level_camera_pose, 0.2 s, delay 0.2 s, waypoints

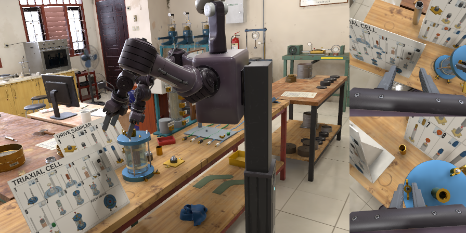R -262 504 1463, -41 91 -5, -12 0 99, 17. L -300 384 1246, -46 87 19, 38 0 93, 50. Base. Camera 759, -2 28 96, 100 8 0
R435626616459591495488500599017 L425596562454587519538500593050 B500500500

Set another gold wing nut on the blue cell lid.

R435629616459591495488500599000
